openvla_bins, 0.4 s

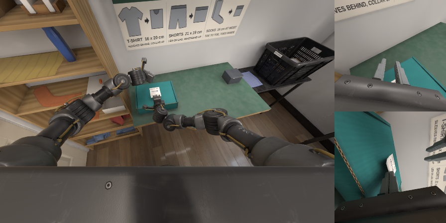R -79 -106 801, -18 -61 77, -6 -78 -62, 0. L -114 -261 766, 22 -41 89, 88 48 0, 24. Base. Head 0 57. Camera 711, 0 -54 -84

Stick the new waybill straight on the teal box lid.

128 128 128 128 128 128 4 123 160 151 75 147 139 57 128 128 128 128 128
